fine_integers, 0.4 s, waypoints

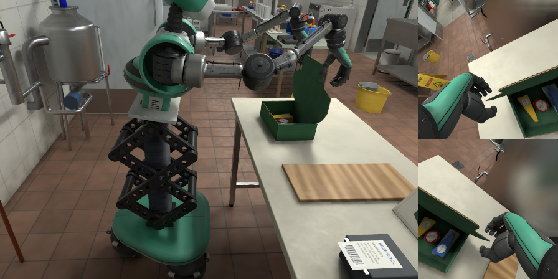R 654 -91 1058, -30 4 -95, 95 9 -29, 34, tips 15 22 124, 21 71 126, 4 72 126, -13 72 121, -28 74 109. L 628 208 1054, -27 -15 -95, -92 -24 30, 33, tips 15 -23 124, 21 -71 125, 4 -71 125, -13 -72 122, -28 -74 109. Base. Camera 158 -1189 1402, 4 87 -49, 100 -2 3
65419,-9101,105800,-19501,-21181,2523,3426,1518,2213,12423,2096,7115,12588,401,7163,12550,-1268,7202,12141,-2766,7421,10949,62847,20802,105374,22619,-17332,-1787,3335,1522,-2277,12396,2073,-7106,12546,378,-7120,12516,-1291,-7181,12173,-2771,-7391,10922,0,0,0

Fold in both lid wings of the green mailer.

65250,-8093,100486,-19685,-21204,2290,2237,1524,3168,12287,2093,6311,12441,403,6749,12428,-1266,6356,12140,-2772,6577,10950,62587,20619,100057,22045,-18489,-1861,2355,1526,-3176,12281,2071,-6544,12424,378,-6786,12418,-1290,-6535,12172,-2778,-6647,10923,1,-1,0
